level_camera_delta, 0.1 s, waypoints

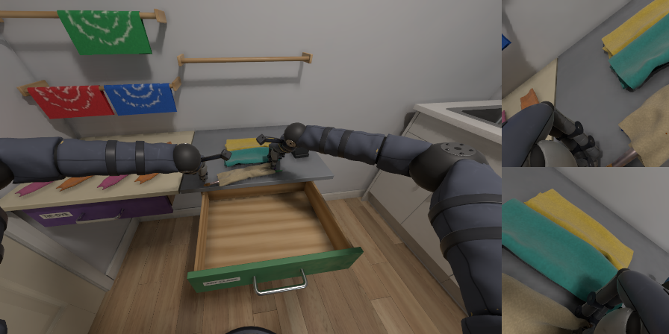R 89 435 551, -8 100 -1, -16 0 99, 0, tips 15 39 125, 24 50 125, 6 47 125, -10 41 60, -21 40 54. L -177 425 459, -2 99 11, 26 11 -96, 0, tips 16 -43 124, 24 -53 126, 6 -51 125, -10 -41 60, -22 -40 54. Base. Head 0 39. Camera 1255, 0 63 78, 100 0 0

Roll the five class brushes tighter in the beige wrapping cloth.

R499500500t500506499i498496499m500498499r500500499l500500500 L500500500500501500500t500498499i500501500m501502499r500500500l500500500 B499500500 E496499
